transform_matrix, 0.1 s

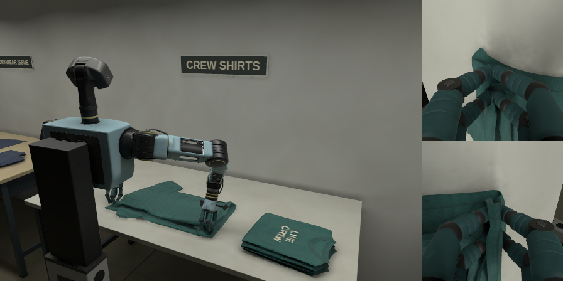R 347 -344 36, -42 0 -91, -91 4 42, 0, tips 18 -4 131, 19 9 132, -19 10 133, -19 -4 130. L 386 257 34, -35 0 -94, 94 -3 -35, 0, tips 19 5 131, 19 -5 133, -19 -6 133, -19 6 133. Base. Camera -794 -880 865, 87 39 -30, 40 -92 -2
right matrix: -0.036 -0.907 -0.420 0.347 -0.999 0.038 0.003 -0.344 0.013 0.419 -0.908 0.036; gripper: 0.000; thumb: 0.018 -0.004 0.131; index: 0.019 0.009 0.132; middle: -0.019 0.010 0.133; ring: -0.019 -0.004 0.130
left matrix: 0.033 0.938 -0.346 0.386 0.999 -0.035 0.000 0.257 -0.012 -0.346 -0.938 0.034; gripper: 0.000; thumb: 0.019 0.005 0.131; index: 0.019 -0.005 0.133; middle: -0.019 -0.006 0.133; ring: -0.019 0.006 0.133
base: 0.000 0.000 0.000

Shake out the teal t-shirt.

right thumb: 0.018 0.024 0.112; index: 0.019 -0.032 0.101; middle: -0.019 -0.032 0.101; ring: -0.019 0.031 0.103
left matrix: 0.032 0.937 -0.347 0.386 0.999 -0.034 0.001 0.257 -0.011 -0.346 -0.938 0.034; gripper: 0.019; thumb: 0.019 0.022 0.131; index: 0.019 -0.022 0.131; middle: -0.019 -0.022 0.131; ring: -0.019 0.023 0.131
